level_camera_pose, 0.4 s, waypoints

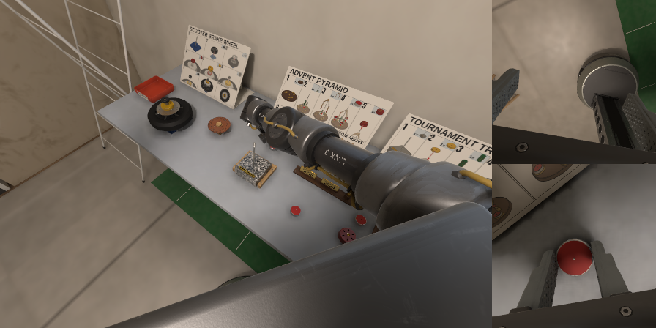R 127 706 613, 30 94 18, 52 0 -86, 36. L -528 241 205, 0 100 0, 96 0 30, 110. Base. Head -17 54. Camera 1490, 0 81 58, 100 0 0
R532676403530594518552500414036 L368560301500600500596500530110 B500500500 E500500

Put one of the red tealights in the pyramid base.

R532674403530594517550500414000
